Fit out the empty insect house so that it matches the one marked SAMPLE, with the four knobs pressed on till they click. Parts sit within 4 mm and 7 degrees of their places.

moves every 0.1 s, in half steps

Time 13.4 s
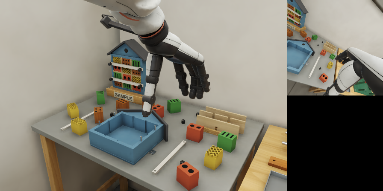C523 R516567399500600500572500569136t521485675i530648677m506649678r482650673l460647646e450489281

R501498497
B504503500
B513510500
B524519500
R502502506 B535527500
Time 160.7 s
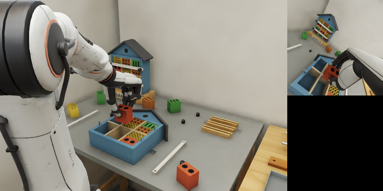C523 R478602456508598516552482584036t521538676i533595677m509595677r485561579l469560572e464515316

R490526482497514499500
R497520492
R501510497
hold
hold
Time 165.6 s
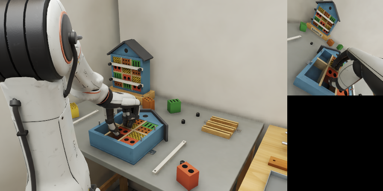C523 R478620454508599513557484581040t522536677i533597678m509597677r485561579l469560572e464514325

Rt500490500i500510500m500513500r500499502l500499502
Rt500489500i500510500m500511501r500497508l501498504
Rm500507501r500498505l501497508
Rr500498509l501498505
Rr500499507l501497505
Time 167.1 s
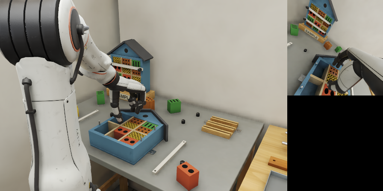C523 R483613472505600507565492576064t521524677i533609678m509609678r486557593l470556585e463513343

R540494613494520506500
R539496611494518506500
R539496611496518505500
R537498608496518505500
R535500602497516507500
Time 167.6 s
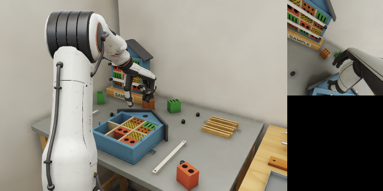C523 R493612502498600498577503563064t521524677i533609678m509609678r486557593l470556585e466523378

R533502591499514506500
R529502579501514504500
R526502571499512503500
R523502566499510503500
R518508555501510504500
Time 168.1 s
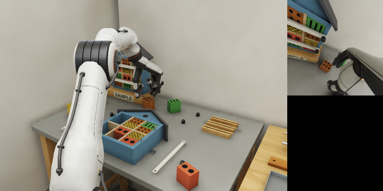C523 R501614524492600494584509553064t521524677i533609678m509609678r486557593l470556585e470543403

R517508547501508504500
R515510540499506503500
R512518528501504502500
R505526514
R501516504
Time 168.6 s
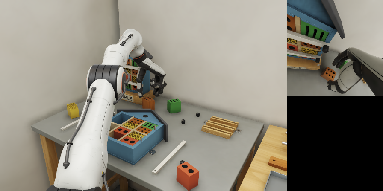C523 R504619534489599494587512548064t521524677i533609678m509609678r486557593l470556585e472561415

R500506500
R501500497500502500500
hold
hold
hold
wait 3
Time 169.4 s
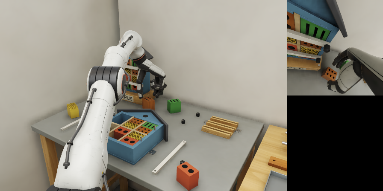C523 R504620534489599494587512548064t521524677i533609678m509609678r486557593l470556585e472562415

R499498496
hold
R498496497
hold
hold
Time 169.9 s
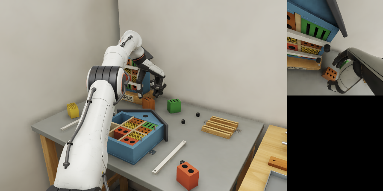C523 R504620534489599494587512548064t521524677i533609678m509609678r486557593l470556585e472562415

R499500496t500501500m500499500
R499508496t500505500i500496500m500495500
R498518497
R499528498t500505500i500496500m500495500
R501530497t500504500i500496500m500495500
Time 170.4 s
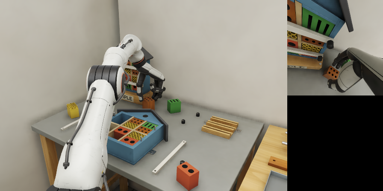C523 R504625534489599494587512548054t522529677i533605678m509604678r486557593l470556585e472561415

R502524496t500504500i500496500m500495500
R501512497t500504500i500496500m500495500
Rt500504500i500496500m500495500
Rt500504500i500496500m500495500
Rt500504500i500496500m500495500
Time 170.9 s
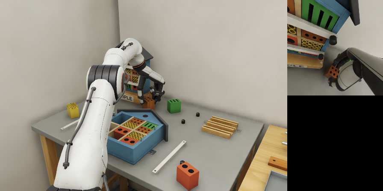C523 R504628534489599494587512548041t522535677i533598678m509596678r486557593l470556585e472561414

Rt500505500i500496500m500494500
Rt499501500i500496501m500499500
Ri500496500
Rt500503499i500501500m500497499
Rt501509498i500499499m500494498r500500499l500500499
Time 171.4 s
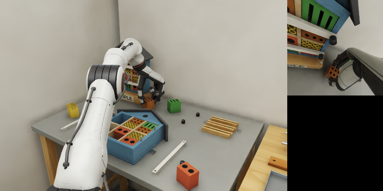C523 R504628534489599494587512548038t521535677i534595678m509594678r486557593l470556585e472561414

R499494496t501515497i499496499m499492498r500500496l500500496
R499478496t501517496i499493498m499491497l501500496
R499456496r500500496l501501496
R495428489502498499500r500500496l501501496
R489410476500496500500m500490497r500501496
